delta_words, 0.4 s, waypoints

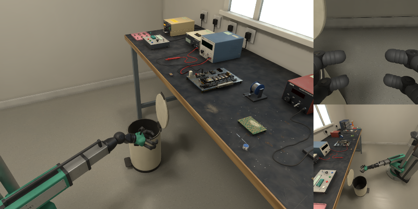R -34 1011 1052, 85 41 34, 38 0 -93, 45, tips 18 -31 130, 18 31 131, -18 31 131, -18 -31 131. Camera 1429, -1 57 82, 100 3 0

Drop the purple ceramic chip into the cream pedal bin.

R up 93 tipaway 0t500500500i500500500m500500500r500500500
